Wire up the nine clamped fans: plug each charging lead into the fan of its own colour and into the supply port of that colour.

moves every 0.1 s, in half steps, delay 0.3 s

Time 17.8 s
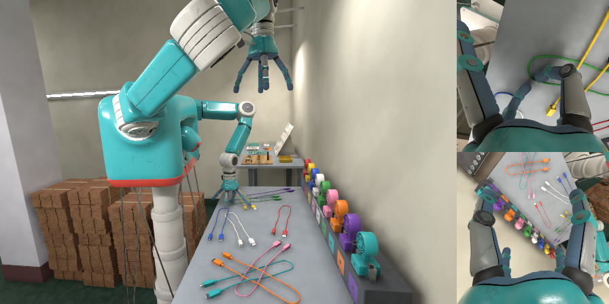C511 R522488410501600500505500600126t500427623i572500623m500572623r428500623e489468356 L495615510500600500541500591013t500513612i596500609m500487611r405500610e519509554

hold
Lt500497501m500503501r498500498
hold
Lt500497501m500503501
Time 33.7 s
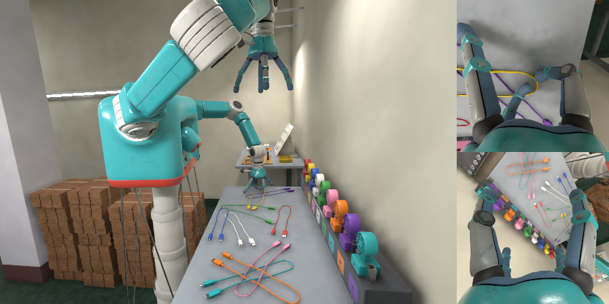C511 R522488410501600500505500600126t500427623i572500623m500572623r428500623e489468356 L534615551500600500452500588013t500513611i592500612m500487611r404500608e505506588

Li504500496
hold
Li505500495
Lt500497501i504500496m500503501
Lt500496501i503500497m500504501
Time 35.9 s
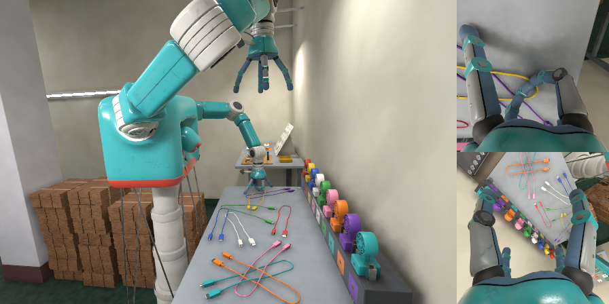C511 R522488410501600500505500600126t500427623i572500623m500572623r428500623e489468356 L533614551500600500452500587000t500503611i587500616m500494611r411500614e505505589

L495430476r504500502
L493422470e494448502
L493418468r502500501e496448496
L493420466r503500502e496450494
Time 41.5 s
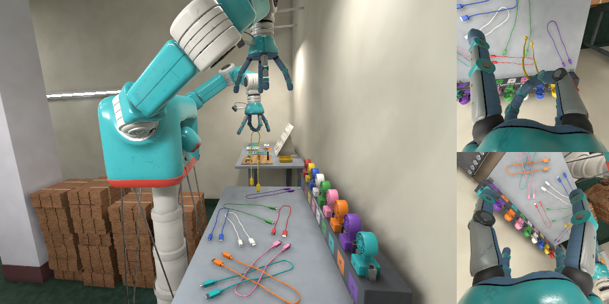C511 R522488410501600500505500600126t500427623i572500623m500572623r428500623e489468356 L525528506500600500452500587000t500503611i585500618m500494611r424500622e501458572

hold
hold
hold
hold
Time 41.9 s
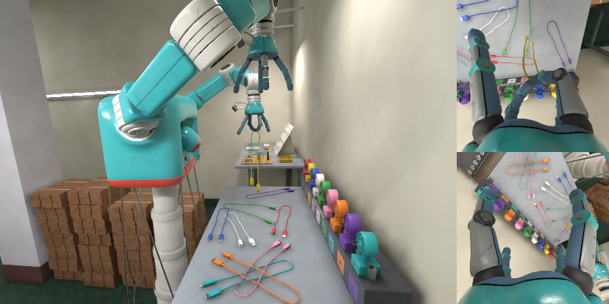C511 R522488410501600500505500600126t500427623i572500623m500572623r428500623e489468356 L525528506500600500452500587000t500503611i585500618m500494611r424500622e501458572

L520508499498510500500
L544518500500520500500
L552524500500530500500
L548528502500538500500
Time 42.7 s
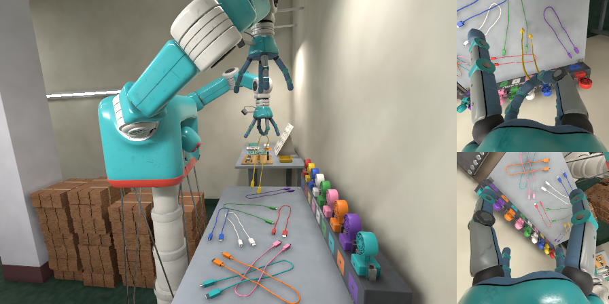C511 R522488410501600500505500600126t500427623i572500623m500572623r428500623e489468356 L536534505500600500471500596000t500503611i585500618m500494611r424500622e506464570

L505552514500552500500
L486552509500554498500
L460554512500554498500e499520518
L439554519500554498500
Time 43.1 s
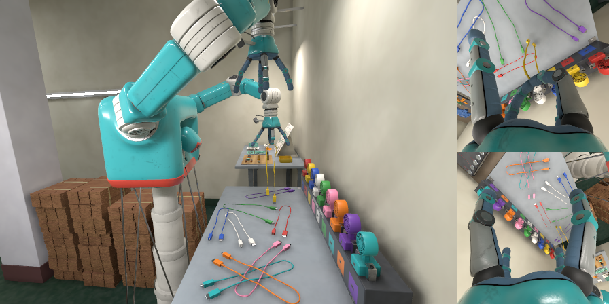C511 R522488410501600500505500600126t500427623i572500623m500572623r428500623e489468356 L544546509499600500507500600000t500503611i585500618m500494611r424500622e510473570

L417550516500556500500
L400546506500556500500
L398544496500554500500
L401548488502552500500e512516489
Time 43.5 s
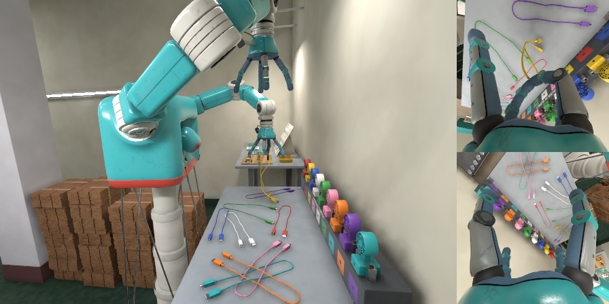C511 R522488410501600500505500600126t500427623i572500623m500572623r428500623e489468356 L537558511500600500546500589000t500503611i585500618m500494611r424500622e510478574

L417560482502552500500e523528471
L435570475500550500500e528546463
L441584477500548502500e530564455
L441592481500546500500e528572455
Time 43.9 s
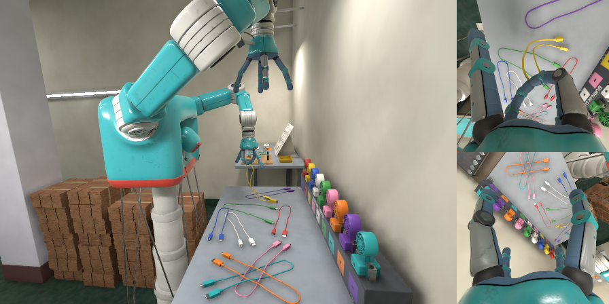C511 R522488410501600500505500600126t500427623i572500623m500572623r428500623e489468356 L514570511500600500581500559000t500503611i585500618m500494611r424500622e511484574

Re500496500 L437588487500540500500e522574455
L438578491500534500500
L442568497500526500500
L450556500500518500500
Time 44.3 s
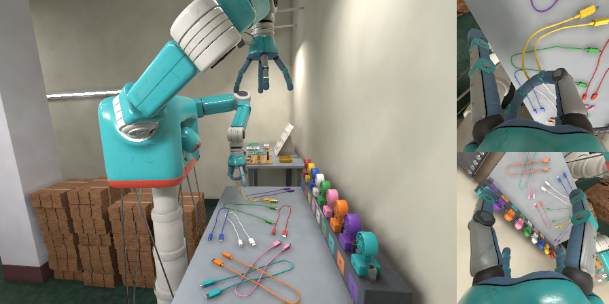C511 R522488410501600500505500600126t500427623i572500623m500572623r428500623e489468356 L502587506500600500595500530000t500503611i585500618m500494611r424500622e516495566

L462546500500510500500
L472538499
L480530501
L484522501m500530459
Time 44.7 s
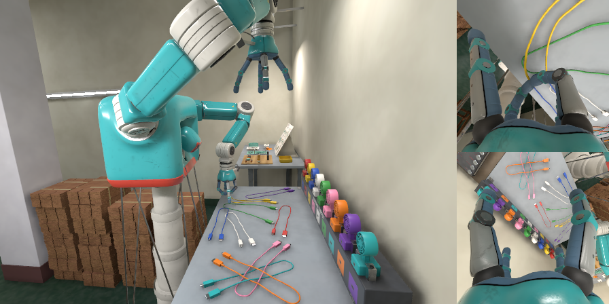C511 R522488410501600500505500600126t500427623i572500623m500572623r428500623e489468356 L490602505500600500600500510000t500503611i585500618m500494611r424500622e518509559

L492510500t500486482i503500498m500524472r495500497
Lt500502494i507500495m500505491r488500494
Lt500515500m500488499r485500491
Lt500516500i509500492m500485500r487500491
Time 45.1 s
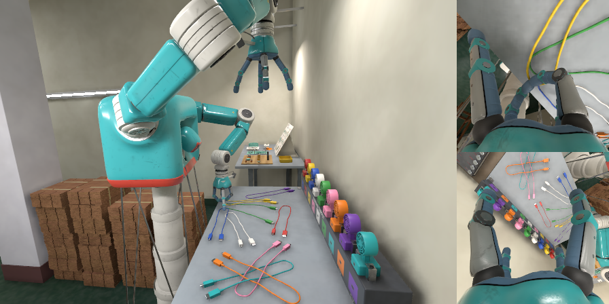C511 R522488410501600500505500600126t500427623i572500623m500572623r428500623e489468356 L485610505500600500600500508000t500503611i585500618m500494611r424500622e518517558

Lt500515503m500483503
Lt500506501i506500495m500491502r494500495
Lt500501500i506500495m500497501r495500496
Li503500497
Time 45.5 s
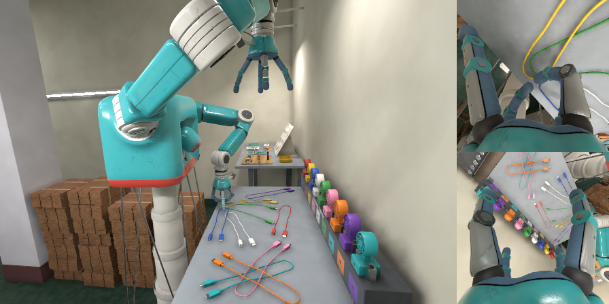C511 R522488410501600500505500600126t500427623i572500623m500572623r428500623e489468356 L485610505500600500600500508013t500515610i591500613m500488609r411500615e517518557

Lt500499500i502500498
L502496498m500501500r497500497
L516482497i503500497r497500497
L534468495500498500500r497500497
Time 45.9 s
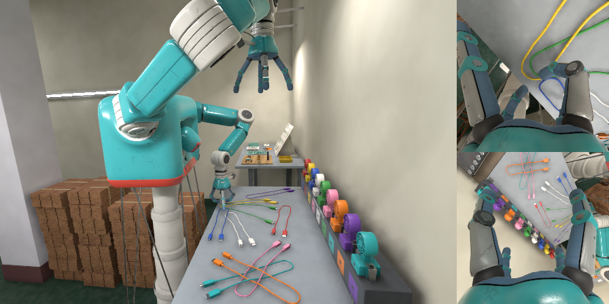C511 R522488410501600500505500600126t500427623i572500623m500572623r428500623e489468356 L485610505500600500600500508028t500521611i596500609m500479611r408500613e517518557

L542462494500486500500r498500498
L546464494500470500500i502500498r498500498
L548468494500458498500
L552474494500450500500t500496500m500504500r495500495
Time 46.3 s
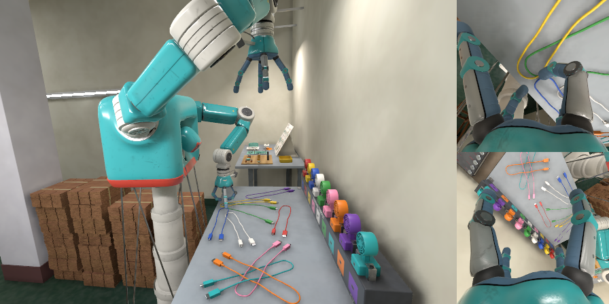C511 R522488410501600500505500600126t500427623i572500623m500572623r428500623e489468356 L489607504500600500600500509027t500520611i594500610m500480611r408500612e518514558

L554476494500442500500t500495500m500505500
L558476494500436500500
L564480493500430500500t500496500m500504500
L566482493500426498500t500495496i502500498m500509494r497500497
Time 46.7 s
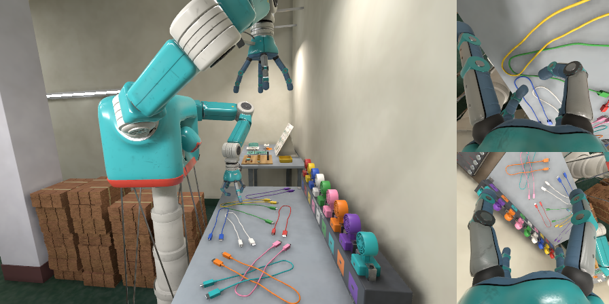C511 R522488410501600500505500600126t500427623i572500623m500572623r428500623e489468356 L500600503500600500593500537025t500519611i594500611m500481611r409500613e518508562

L568486493500422498500t500498500i503500497m500502500r496500496
L568488493500418500500t500494496i502500499m500510494r497500497e500504500
L568494493500418500500t500501502i503500497m500497503r496500496e502506494
L570498491500418498500i503500497e503510486
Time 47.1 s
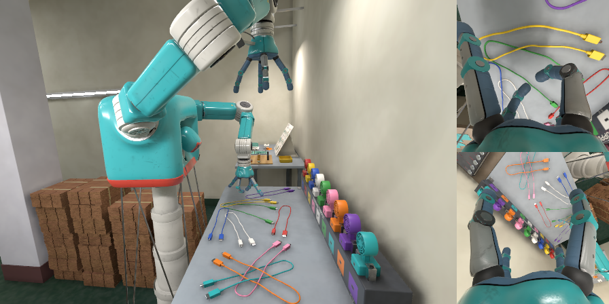C511 R522488410501600500505500600126t500427623i572500623m500572623r428500623e489468356 L513596501500600500562500578013t500514610i593500611m500487610r408500612e517507565

L570502491500420500500i502500498e503514484
L566506493500426500500e503518482
L562510495500430498500e503520480
L560512493500436498500e503520476
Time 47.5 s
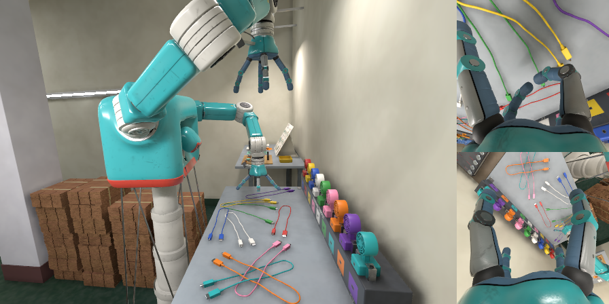C511 R522488410501600500505500600126t500427623i572500623m500572623r428500623e489468356 L529595500500600500504500600009t500512610i595500609m500489610r408500612e517509563

L558510494500442498500e503520474
L554510494500448500500e503518472
L550510494500458500500
L544508494500470498500
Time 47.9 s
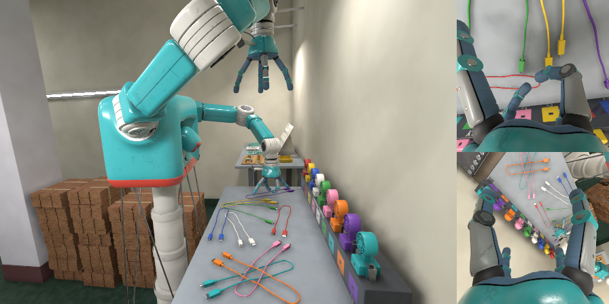C511 R522488410501600500505500600126t500427623i572500623m500572623r428500623e489468356 L545598498500600500448500585013t500513611i596500609m500487611r408500612e518514557

L526504497500484498500
L508500500
hold
hold
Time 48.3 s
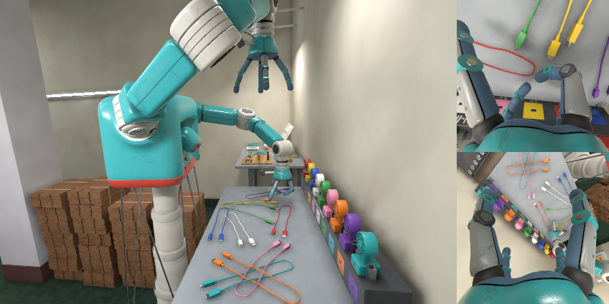C511 R522488410501600500505500600126t500427623i572500623m500572623r428500623e489468356 L555601497500600500427500568013t500513611i596500609m500487611r408500612e519517552

L494524500500504500500
L492552500500508500500
L492558500500508500500
L492550500500508498500
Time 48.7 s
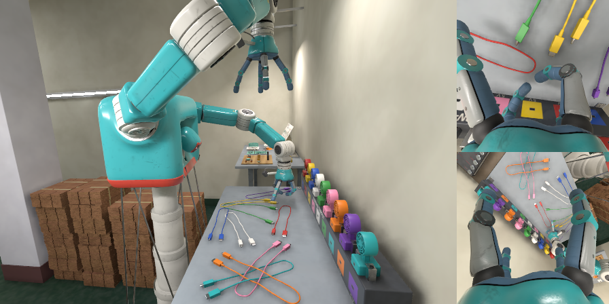C511 R522488410501600500505500600126t500427623i572500623m500572623r428500623e489468356 L556601497500600500426500567013t500513611i596500609m500487611r408500612e519517551

L494536498
L496524500
L498514500
L500508500r496500496
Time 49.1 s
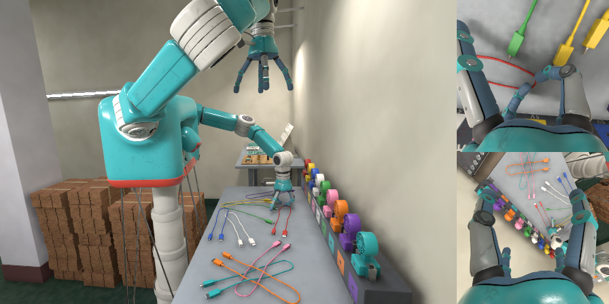C511 R522488410501600500505500600126t500427623i572500623m500572623r428500623e489468356 L554614496500600500430500571013t500513611i596500609m500487611r408500612e517525549

Lr496500496
Lr495500496
Lt500501501
L498506502t500498500i498500502m500504499r498500498
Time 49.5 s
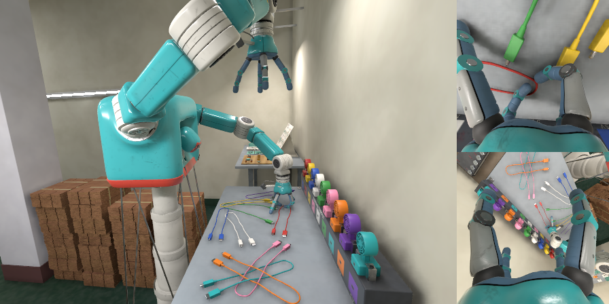C511 R521488410501600500505500600126t500427623i572500623m500572623r428500623e489468356 L554616496501600500430500571012t500513610i596500609m500487610r407500611e516527548

Lt500494497i495500504m500509494r502500501
Lt500487491m500519485r503500503
Lt500482484i495500504m500525473r505500504
Lt500483485m500523476r507500505
Lt500484487r507500505
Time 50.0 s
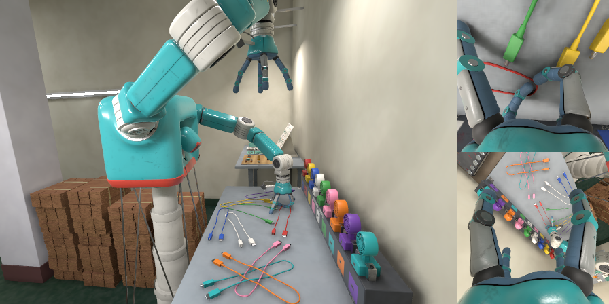C511 R522488410501600500505500600126t500427623i572500623m500572623r428500623e489468356 L554616496501600500430500571003t500509608i596500609m500493607r406500610e516527548

Lm500524475r505500504
Lt500483484m500525472r505500504
Lm500525471r505500504
Lt500482483i495500504m500525470
L498498502i495500504
